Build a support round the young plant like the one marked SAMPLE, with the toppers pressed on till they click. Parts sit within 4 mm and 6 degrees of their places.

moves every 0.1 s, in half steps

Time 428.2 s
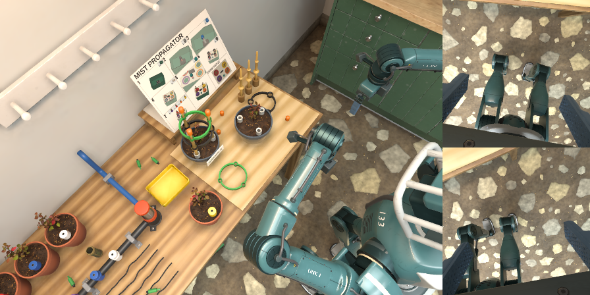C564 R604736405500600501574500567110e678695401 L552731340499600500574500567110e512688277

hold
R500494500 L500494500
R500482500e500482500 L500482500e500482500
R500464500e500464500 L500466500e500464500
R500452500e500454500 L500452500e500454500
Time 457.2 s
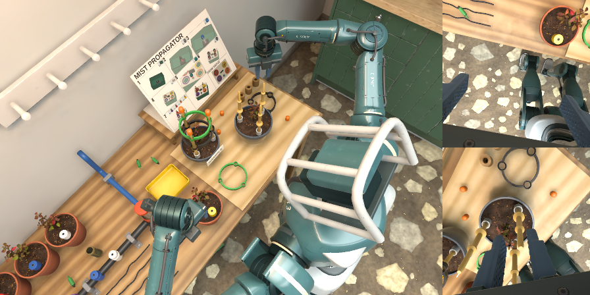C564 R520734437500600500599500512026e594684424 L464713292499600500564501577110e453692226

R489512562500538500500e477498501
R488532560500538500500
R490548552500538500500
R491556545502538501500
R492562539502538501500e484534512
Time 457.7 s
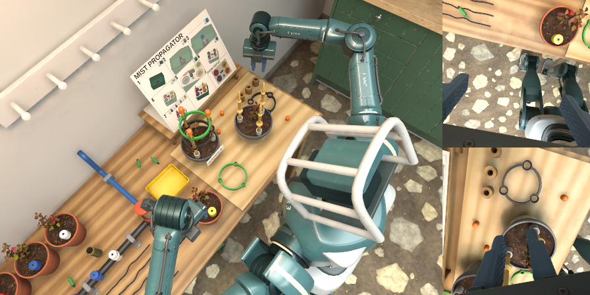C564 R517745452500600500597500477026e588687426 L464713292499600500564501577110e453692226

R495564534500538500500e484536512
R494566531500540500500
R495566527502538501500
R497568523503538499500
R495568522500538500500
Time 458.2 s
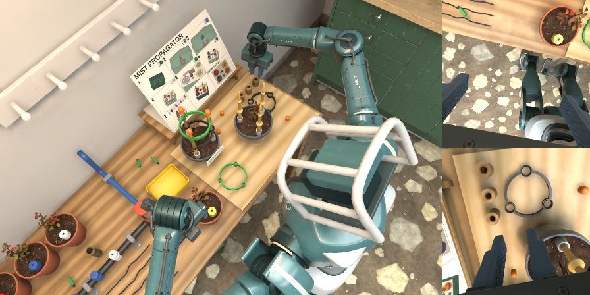C564 R516763459500600500583500444026e584695428 L464713292499600500564501577110e453692226

R496570520500538500500e482540508
R497570519500538500500e485542508
R498570517500538500500
R496570516502538501500
R497572514502538501500
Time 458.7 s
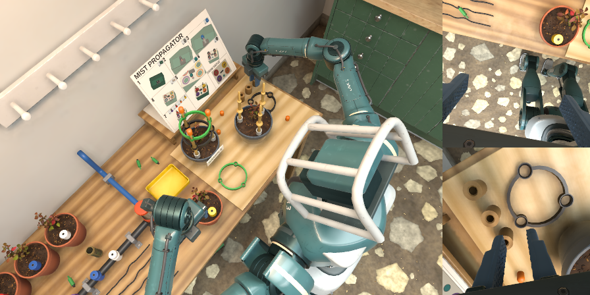C564 R515782464500600500557500418026e579705430 L464713292499600500564501577110e453692226

R497570514500534500500
R498562512500520500500
R498552508
R498530504
hold
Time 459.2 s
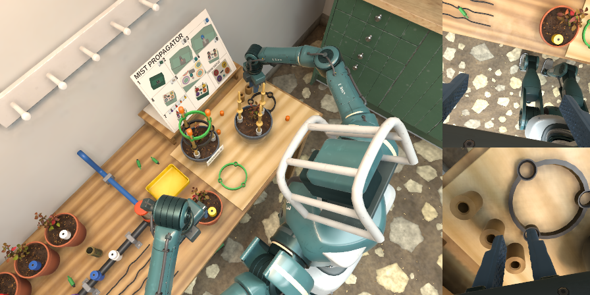C564 R514795466500600499547499411026e574713429 L464713292499600500564501577110e453692226

R500500500
hold
R502502501
R508514507
R517532511
R519550511
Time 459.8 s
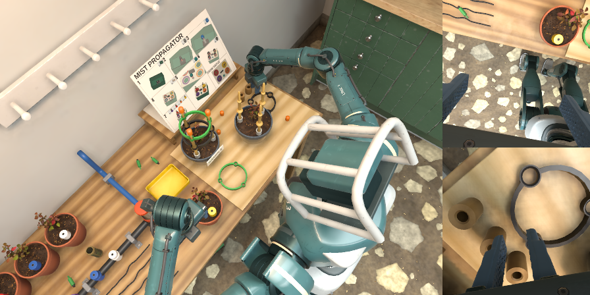C564 R516800468500600500547500412026e574715429 L464713292499600500564501577110e453692226

R516558509
R511558504
R511570504
R511574504
R497512510498500499500
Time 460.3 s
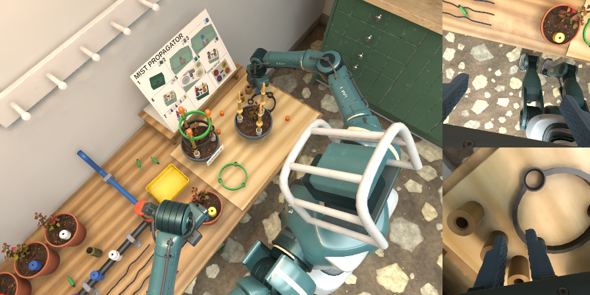C564 R517802468495600502547504412025e575718429 L464713290499600501564500577110e453692226

R497512510
hold
hold
hold
hold
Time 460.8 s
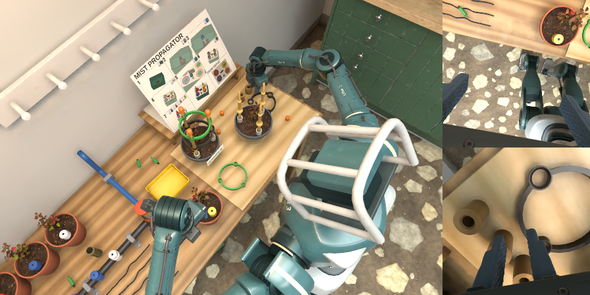C564 R516801470495600502546504411026e576717430 L464713292499600500564501577110e453692226

R502512496
R502508496
R502508496498500499497
R504504497
hold
R506500497497500496495
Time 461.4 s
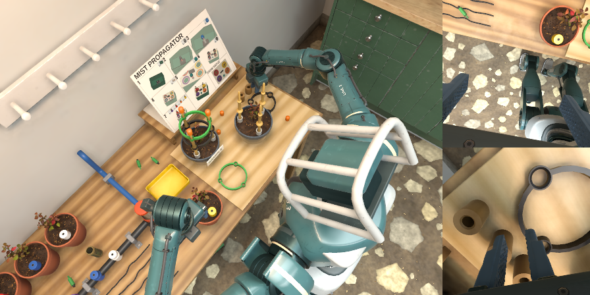C564 R516801470495600502546504411019e576717430 L464713292499600500564501577110e453692226

R510496494497504494500
R512496495497508494500
R514500496498510495500
R514514496498508495500
R508532498497504496500
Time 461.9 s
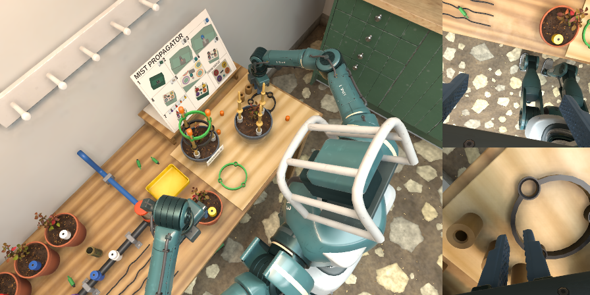C564 R520803468500600499541499409018e576717430 L464713292499600500564501577110e453692226

R502542501
R499542502
R498532499
R500516500
hold
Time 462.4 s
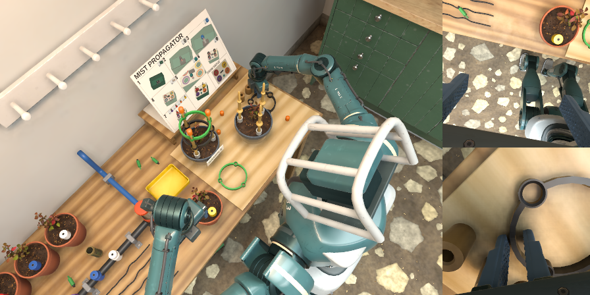C564 R519811469501600499540499408018e573722429 L464713292499600500564501577110e453692226

R500500500
hold
R500500500500500500482
hold
hold
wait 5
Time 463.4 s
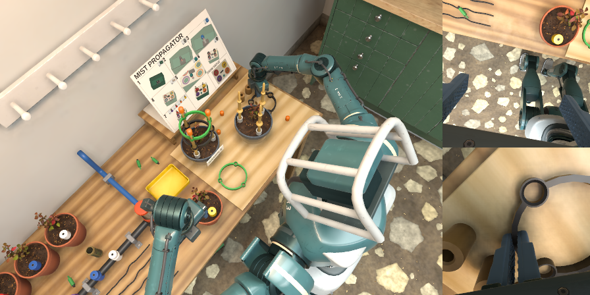C564 R519811469501600499540499408006e573722429 L464713292499600500564501577110e453692226

R500486500
R500470500
R500454500
R500446500
R501440507
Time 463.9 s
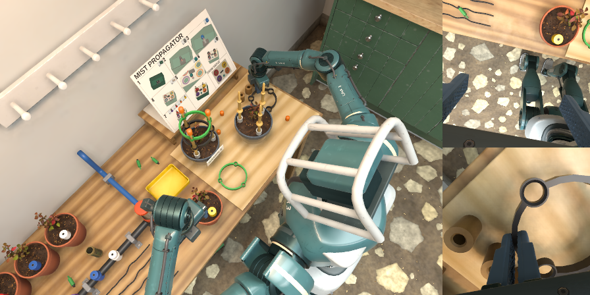C564 R519802469501600499540499408006e576717430 L464713292499600500564501577110e453692226

R500434516
R499418522e497460501
R498402524
R496394520
R496394516
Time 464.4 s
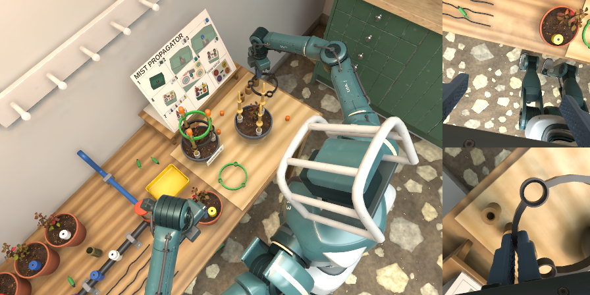C564 R519779474500600499540499408006e577707430 L464713292499600500564501577110e453692226

R495394509
R492394502
R490394493
R489398483
R488400468
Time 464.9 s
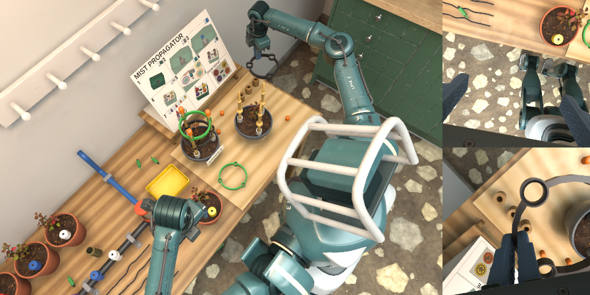C564 R517750473500600499540499409006e577696428 L464713292499600500564501577110e453692226

R484406455
R480420437e508452486
R478436422
R477456408
R478476399
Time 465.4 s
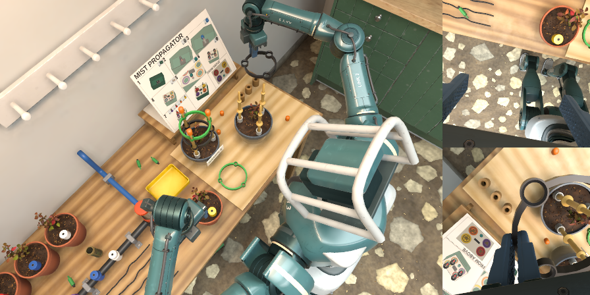C564 R512731455501600500540499409006e580685424 L464713292499600500564501577110e453691226

R478500399
R480518407
R486528426
R489526449
R494518474
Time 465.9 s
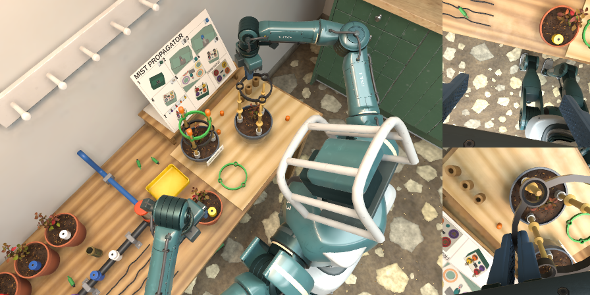C564 R507734433501600499540499408006e582683424 L464713292499600500564501577110e453691226

hold
hold
hold
R500514500500502500500e501498498
R501530498500504500500
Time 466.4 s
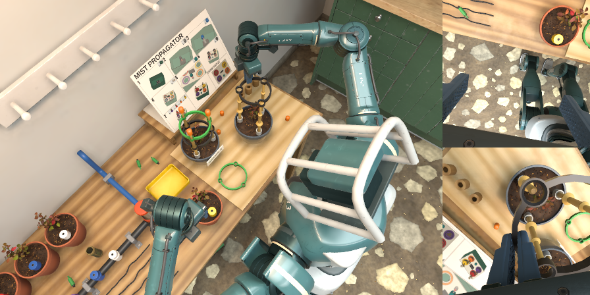C564 R507737432501600499539499408006e581684424 L464713292499600500564501577110e453692226

R501538498
R502542501500502500500
R500552500
R500564500
R500572500
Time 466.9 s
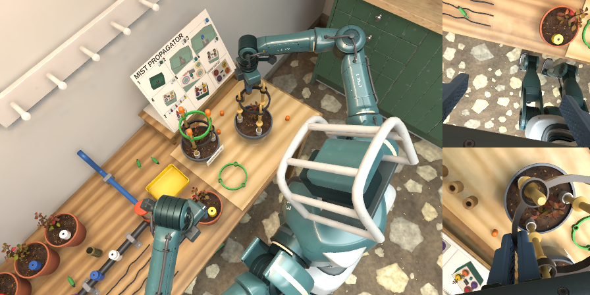C564 R507751432501600499538499408006e581688426 L464713292499600500564501577110e453692226

R500572500
R502566501
R503558499e495516504
R501548498
R498536499
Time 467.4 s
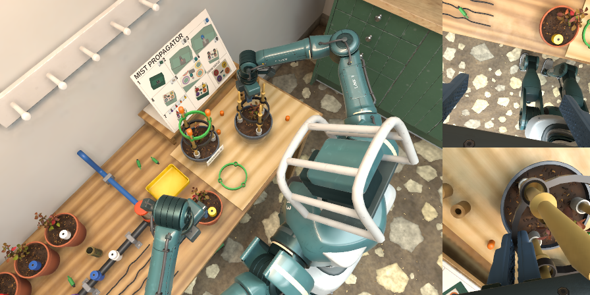C564 R507767432501600499538499408006e580694428 L464713292499600500564501577110e453692226

R500518500
R500504500
hold
hold
R500502500500500500516
hold
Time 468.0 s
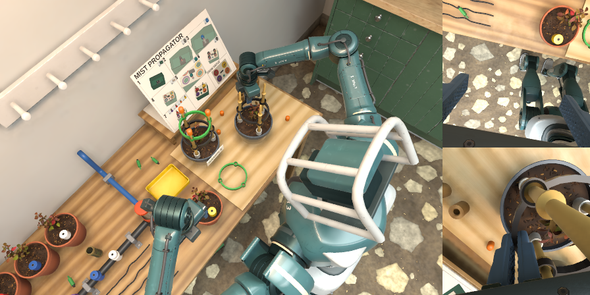C564 R507768432500600499538499408006e580695428 L464713292499600500564501577110e453692226

hold
hold
hold
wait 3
R500482500
R500464500
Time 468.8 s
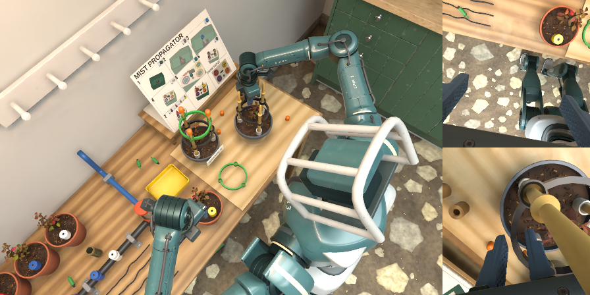C564 R507767432500600499538499408022e580695428 L464713292499600500564501577110e453692226

R500444500
R500430500500498500500
R500414491500486500500
R502402480500472500500e505460487
R502404458500464500500
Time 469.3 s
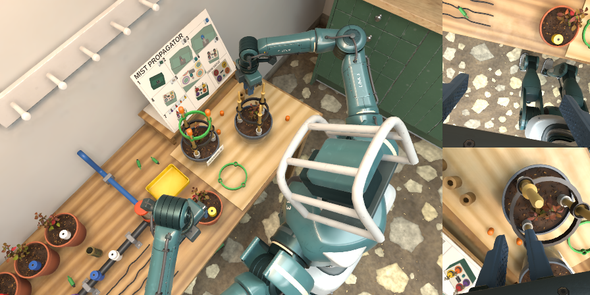C564 R507747430500600499548499412022e582687426 L464713292499600500564501577110e453692226

R501416435501464498500
R498448415499464497500
R494482401498462499500
R491522399500464500500
R488550405500464500500e469498494
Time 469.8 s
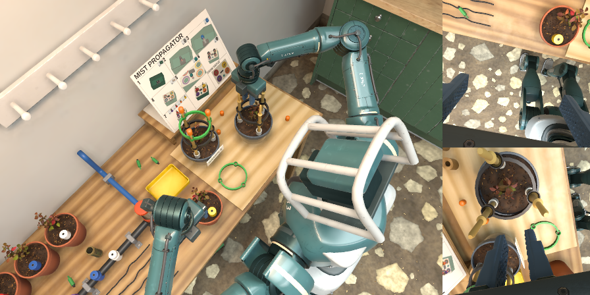C564 R506737408501600500575500433022e580681423 L464713292499600500564501577110e453692226

R488570414498464499500
R487578423497464501500
R488586430499464502500
R492590434499464502500
R493592437500464500500e443528492
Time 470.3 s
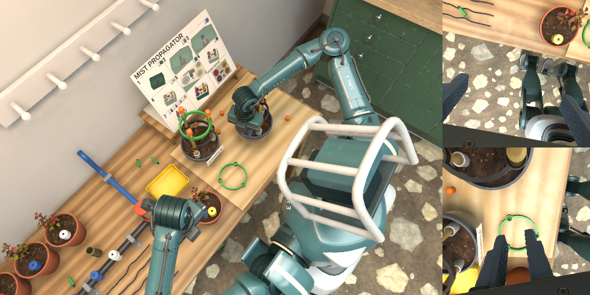C564 R503758387501600500593499462022e567687422 L464713292499600500564501577110e453692226

R494594440500464500500
R496594441500464500500
R499596443499464502500
R504592443499468502500
R506588444499474502500
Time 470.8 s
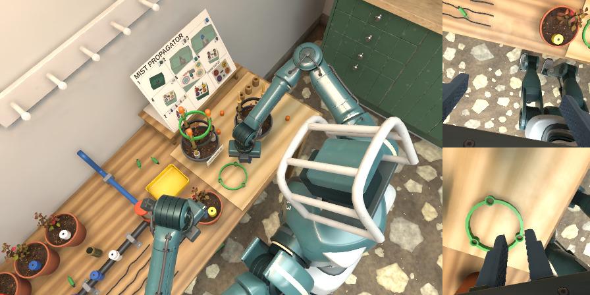C564 R502784371500600501600500494022e551698419 L464713292499600500564501577110e453692226

R508570452500486500500e453534477
R507548465
R505524482500500500500
hold
hold
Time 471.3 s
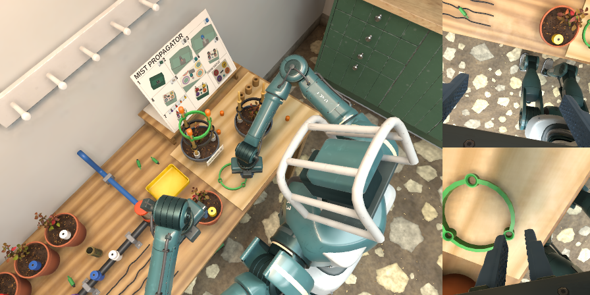C564 R503796363501600501600499501022e543704415 L464713292499600500564501577110e453692226

hold
R500500500
Re488466484
Re476434464
Re472420451
R499500502e473426444
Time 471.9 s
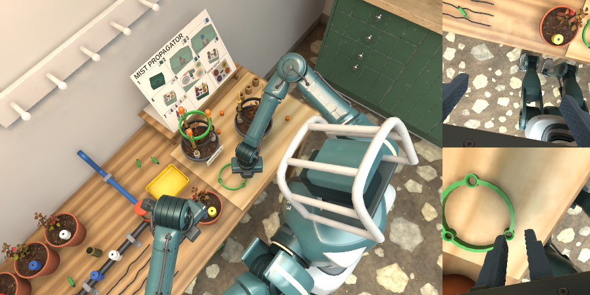C564 R503796363500600501600500501022e539693408 L464713292499600500564501577110e453692226

Re473430437
Re475436434
R500498500e476444430
Re482458438
hold
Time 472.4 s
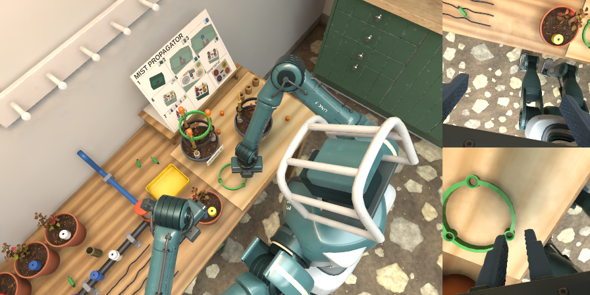C564 R503796363500600501600500501022e532677391 L464713292499600500564501577110e453692226

R499500502
hold
R500500500
hold
R500508504
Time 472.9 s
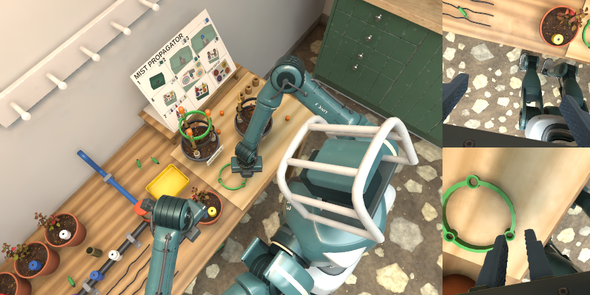C564 R503796363501600500600499501022e532677391 L464713292499600500564501577110e453692226

R500522516500496500500e498522520
R498540524e500544538
R497556526499496502500e498564546
R499558518499496502500e499566543
R501548507500498500500e499558531
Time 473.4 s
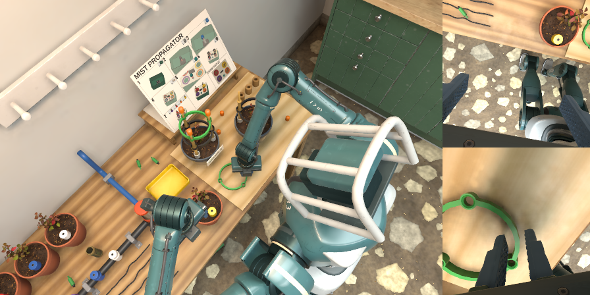C564 R503808368500600500600500505022e532689399 L464713292499600500564501577110e453691226

R499530502e499540518
R500514500
hold
hold
hold
R500500500500500500478
